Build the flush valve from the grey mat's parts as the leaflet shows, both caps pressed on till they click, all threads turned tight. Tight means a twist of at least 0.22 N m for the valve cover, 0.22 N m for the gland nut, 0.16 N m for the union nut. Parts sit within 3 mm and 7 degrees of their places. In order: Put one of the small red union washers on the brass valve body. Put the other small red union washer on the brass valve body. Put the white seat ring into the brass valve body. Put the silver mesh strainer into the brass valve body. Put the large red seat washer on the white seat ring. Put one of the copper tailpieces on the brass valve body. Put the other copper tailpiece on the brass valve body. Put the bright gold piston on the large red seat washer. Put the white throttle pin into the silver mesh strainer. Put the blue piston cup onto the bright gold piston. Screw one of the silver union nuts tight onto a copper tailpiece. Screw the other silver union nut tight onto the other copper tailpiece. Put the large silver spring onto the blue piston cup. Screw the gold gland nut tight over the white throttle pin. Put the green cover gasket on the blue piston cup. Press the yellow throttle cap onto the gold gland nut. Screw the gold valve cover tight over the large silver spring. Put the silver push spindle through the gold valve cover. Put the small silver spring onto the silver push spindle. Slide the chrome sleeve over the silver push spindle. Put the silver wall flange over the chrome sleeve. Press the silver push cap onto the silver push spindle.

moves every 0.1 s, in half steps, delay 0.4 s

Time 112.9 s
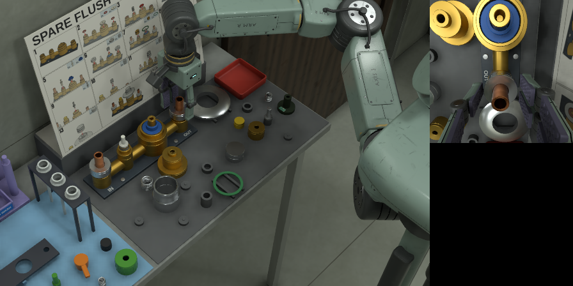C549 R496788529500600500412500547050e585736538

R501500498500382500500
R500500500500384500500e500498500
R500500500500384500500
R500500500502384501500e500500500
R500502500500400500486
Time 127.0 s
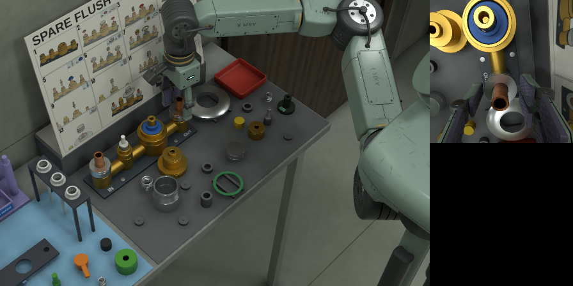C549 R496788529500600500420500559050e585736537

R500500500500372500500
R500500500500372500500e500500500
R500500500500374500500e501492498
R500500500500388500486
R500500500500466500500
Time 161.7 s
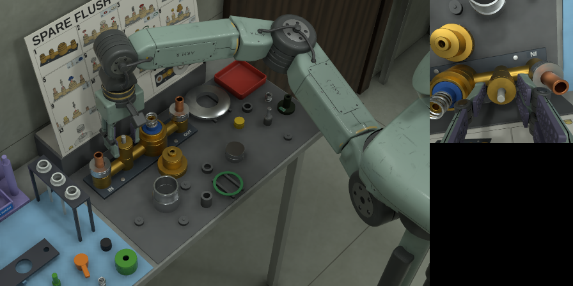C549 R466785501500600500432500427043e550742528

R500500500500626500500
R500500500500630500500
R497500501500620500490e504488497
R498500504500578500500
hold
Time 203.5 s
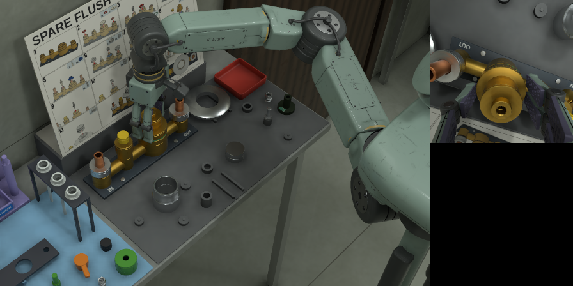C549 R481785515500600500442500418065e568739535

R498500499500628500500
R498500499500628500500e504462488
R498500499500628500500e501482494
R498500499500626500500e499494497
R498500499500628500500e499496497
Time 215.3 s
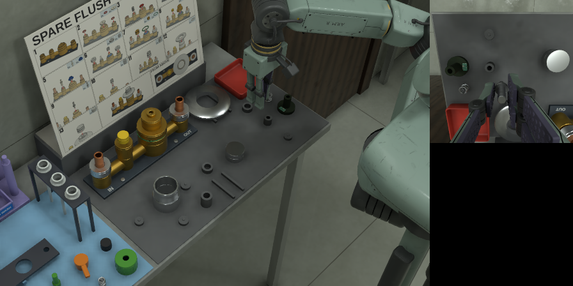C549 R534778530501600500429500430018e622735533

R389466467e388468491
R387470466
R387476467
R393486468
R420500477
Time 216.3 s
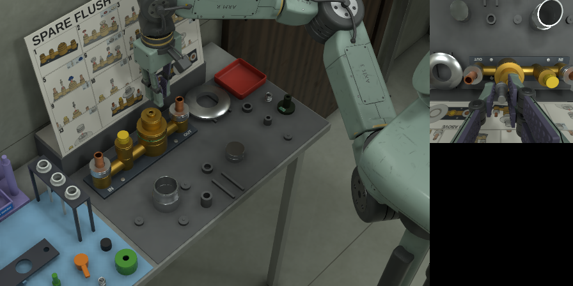C549 R483763515501600500429501430018e568723529

hold
R500514500
R500528500
R502530501
R500520500
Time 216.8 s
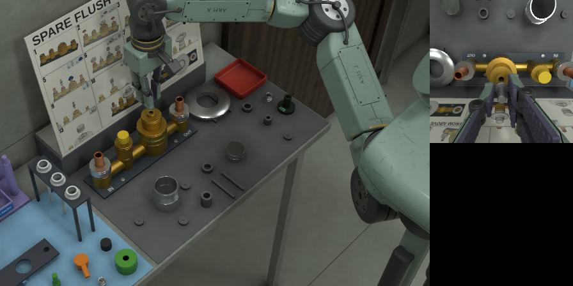C549 R481764515500600500429500430018e568723529

R500510500
hold
hold
hold
R500506500
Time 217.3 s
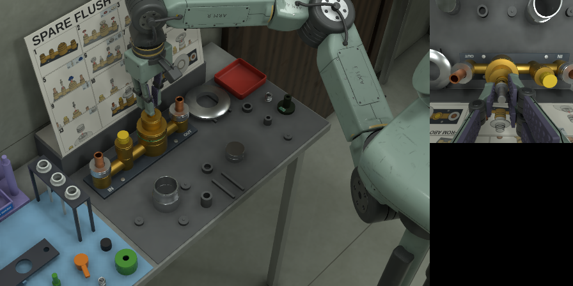C549 R481769515500600500429500430018e568725530

R500514500
R500518500
R500514500
hold
R500502500
hold
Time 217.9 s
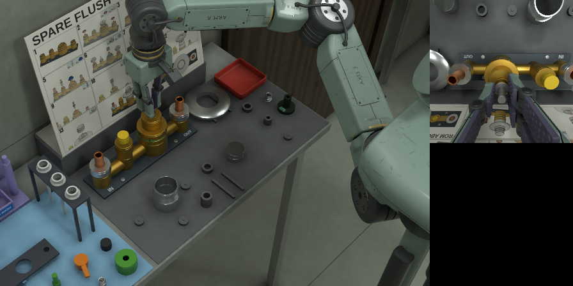C549 R481772515500600500429500430018e568726531

hold
R500500500500500500509
hold
hold
hold
R500490500
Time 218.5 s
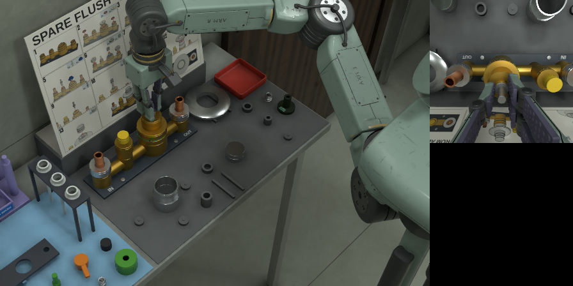C549 R481773515500600500429500430020e568727531

R500472500
R514454507500500500503
R540440522
R570452540
R592484553
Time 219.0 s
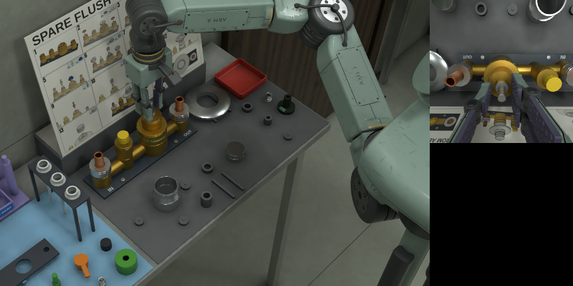C549 R481771515500600500428500430027e568726530

R603514558e608510521
R606532560e613518516
R604540559
R604548559
R601552558
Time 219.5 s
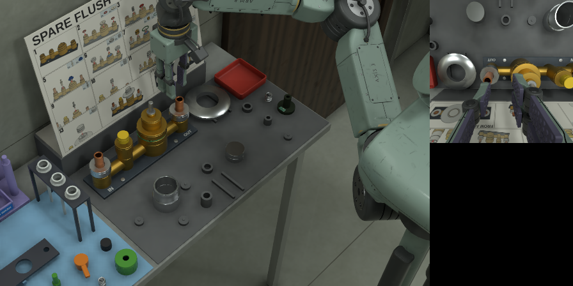C549 R499763525500600500428500430030e586724533

R597554556
R594558554
R594564554
R589568549
R584570547
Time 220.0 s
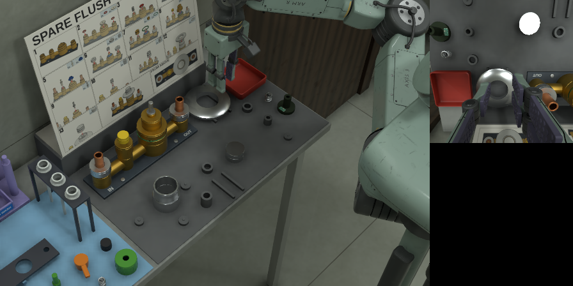C549 R525775539500600500429500430030e613733535

R566564538
R542554523
R520536510
R507516504
hold
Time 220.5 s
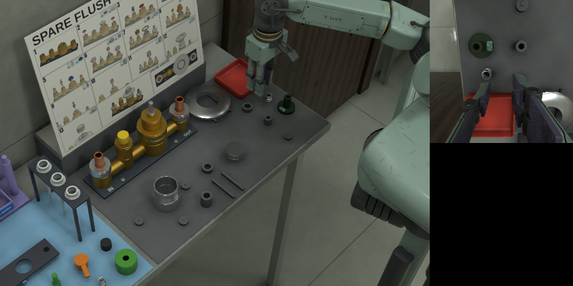C549 R546792552500600500428500430030e633745531

R500498500500500500500
hold
R500506500
R499516502
R501524503
R499524502
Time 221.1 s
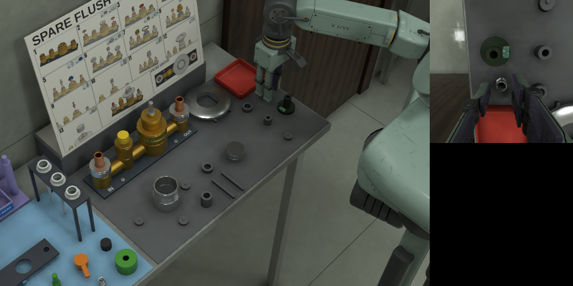C549 R549797553500600500429500430030e635748530

R500516500500500500485
R500508500
hold
R500502500
hold
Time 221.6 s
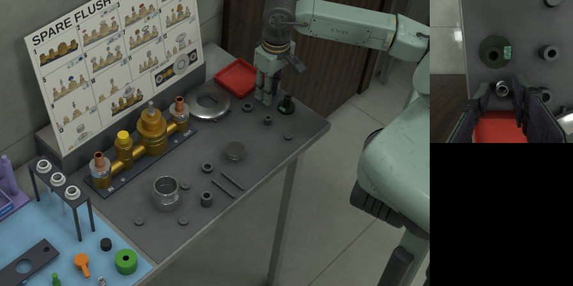C549 R549801554500600500429500430029e636750530

hold
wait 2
R495484497
R487466494
R467446481
R445434468
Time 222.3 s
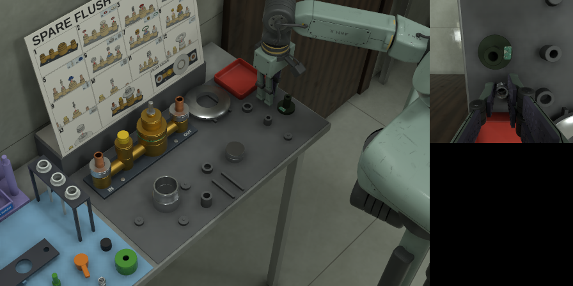C549 R549802554500600500429500430017e636750530

R425428458
R418432454e427448517
R413436450
R412440449
R410442448
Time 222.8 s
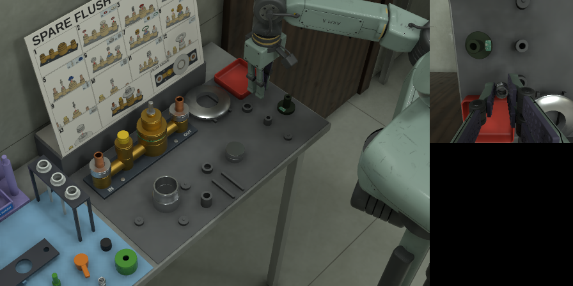C549 R539788548500600500429500430017e626742533

R407444449
R406446446
R406450446
R404454445
R404458445
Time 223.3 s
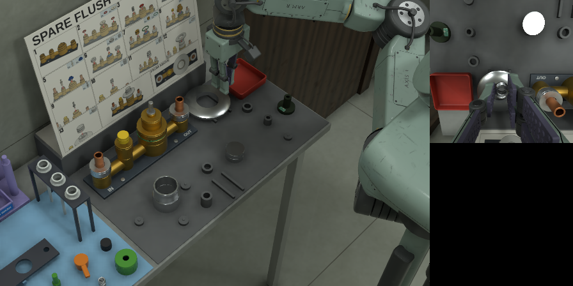C549 R516772535501600500429500430017e604730535

R406466446
R413474450
R429488460e432486475
R453498474
R479502489
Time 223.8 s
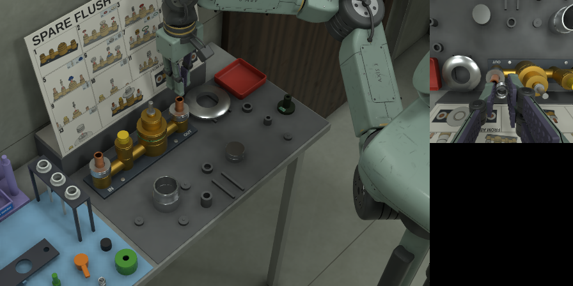C549 R489760519501600500429500430017e578723532

R493502496
hold
hold
R501512503
R501524503
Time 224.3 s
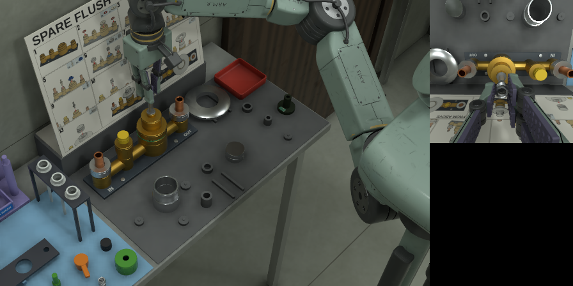C549 R481760514501600500429500430017e567721528

R502528501
R500522500
R500524500
R500528500
R500532500
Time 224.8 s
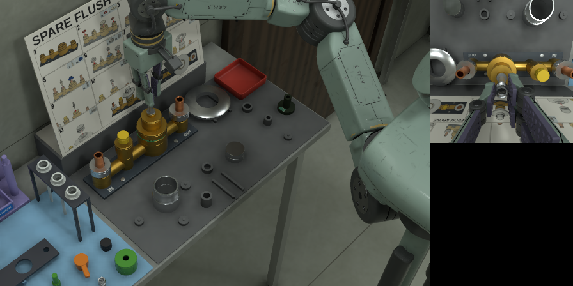C549 R481764515500600500429500430017e568723529

R500526500
R500516500
hold
hold
hold
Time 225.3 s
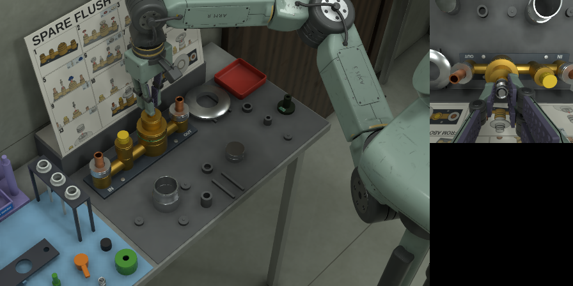C549 R481770515500600500429500430017e568726530

R500500500500500500509
hold
hold
hold
R502496492500500500537
R505488480
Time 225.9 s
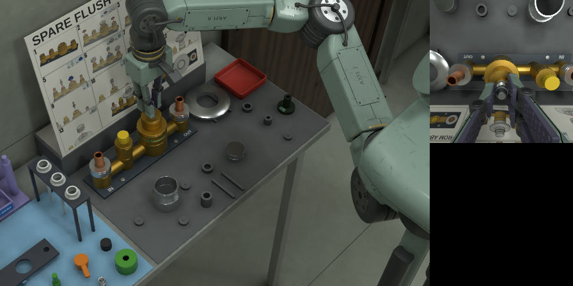C549 R481771515500600500429500430021e568726530

R509494455
R515510425
R522530403
R524544395e489516504
R524552394e479534507
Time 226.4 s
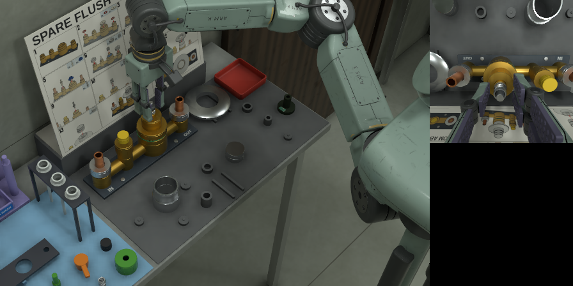C549 R482770512500600500429500430040e568725530

R521556401e471532503
R517552421
R512542445
R506526470
R503512486
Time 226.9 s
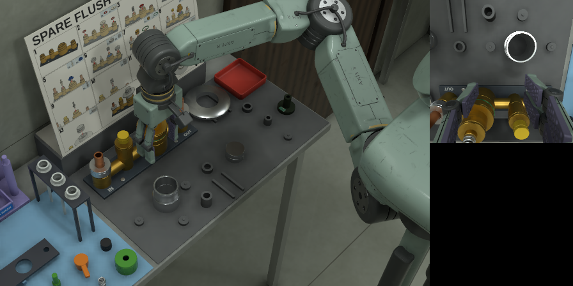C549 R488781485500600500429500430063e565729530

hold
hold
hold
R501512503
R501526503
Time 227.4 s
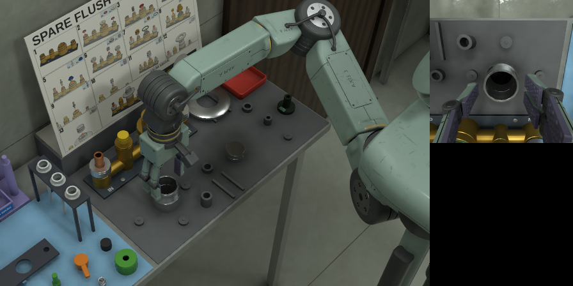C549 R489787477500600500429500430063e562731530

R501532503
R500528500500500500485
R500518500
hold
R500502500
hold
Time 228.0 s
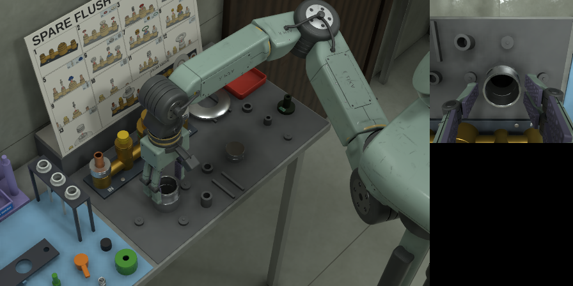C549 R489792477500600500429500430062e562733531

hold
R500500500500500500496
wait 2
R500484500
R499466502
R496436512
R495416522
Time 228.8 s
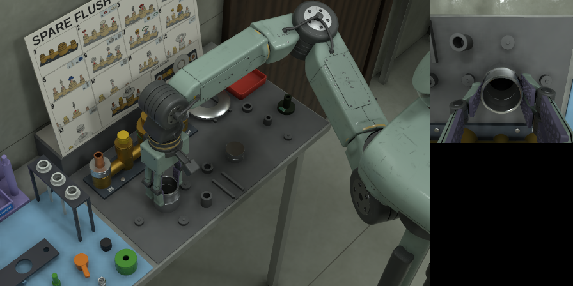C549 R489793477500600500429500430051e562734531

R492404538
R487402552
R485410566
R483414574
R482424580
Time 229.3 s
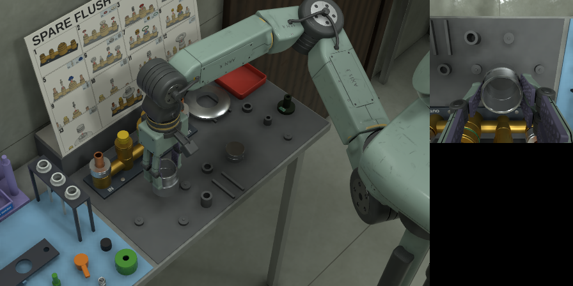C549 R488777481500600500429500430051e564728530

R480430584
R480446588502500501500
R480460588
R485490564
R490512538
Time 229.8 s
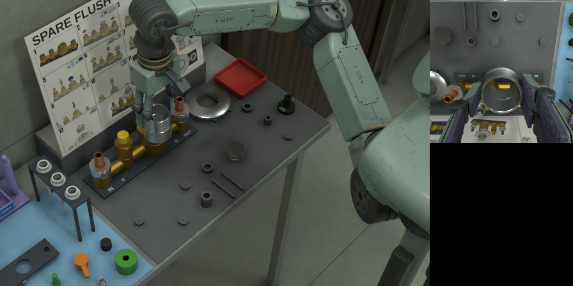C549 R484754503501600499429500430051e566722528

R495516515
hold
hold
hold
R500516500
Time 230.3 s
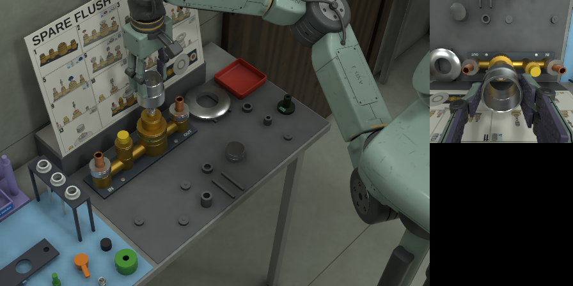C549 R481753514500600500429500430051e565723528

R500536500
R500554500
R500558500
R501544498
R500530500
R500526500
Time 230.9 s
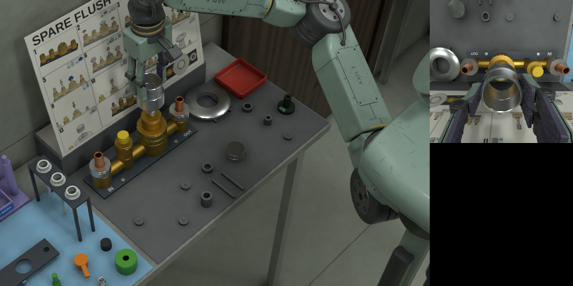C549 R481758515500600500429500430051e565726529

R502534501e506508505
R500534500
R500526500
R501516498
hold
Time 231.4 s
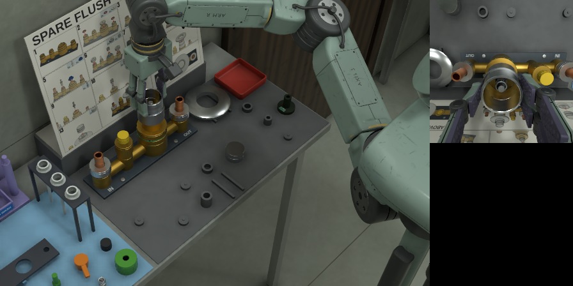C549 R481768514500600500429500430051e567730532

hold
hold
R500500500500500500510
R500500500500500500509
hold
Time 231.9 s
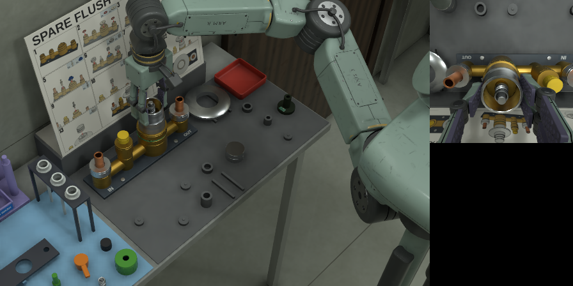C549 R481773514500600500429500430051e567731532

hold
R500492500
R500474500
R510454512500496500540
R529438532500488500540
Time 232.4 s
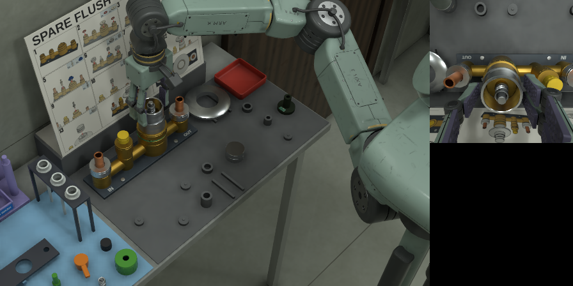C549 R481773514500600500429500430060e567731532

R551444555500482500540
R567468572500478500540
R577498583500476500540
R577526583500476500536
R572550579501476498500
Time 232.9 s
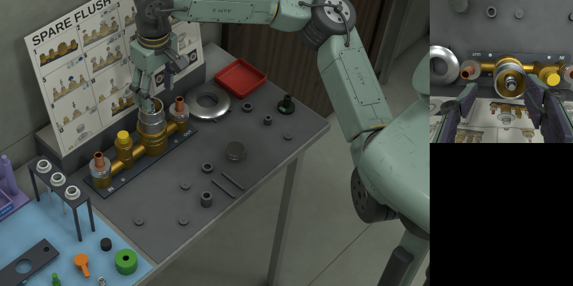C549 R486762520500600500434500425072e572727532

R562570567501476498500e572522512
R551586555501476498500e565522508
R543598544500476500500e555538510
R529606531500476500500
R519608521500478500500
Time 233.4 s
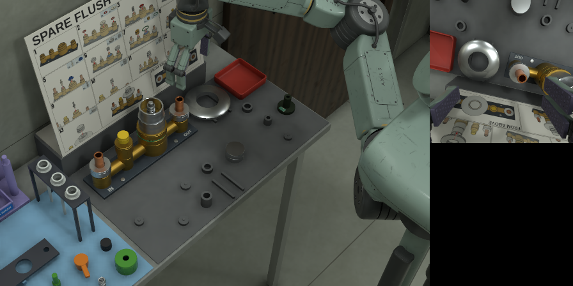C549 R505770540500600500451500413115e591734537

R510594512500482500500
R506568505500486500500
R504538502500492500500
R500516500
hold
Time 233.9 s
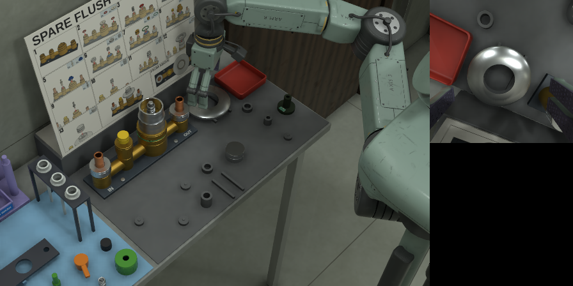C549 R512797548500600500471500404117e601746540

hold
hold
R500506500
R499514502
R501518503
R502514501500498500488
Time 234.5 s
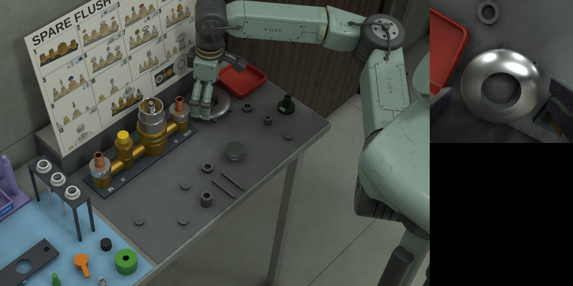C549 R512801548500600500473500404117e602749540

R500508500
R498504499500500500500
hold
R500502500
hold
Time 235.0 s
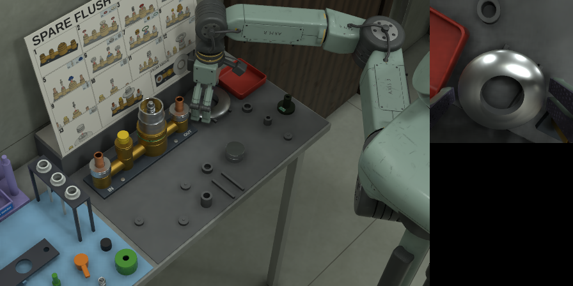C549 R512804548500600500474500404110e602751540

R500502500500500500494
R500500500
R500488500
R500470500
R500444500
R500424500
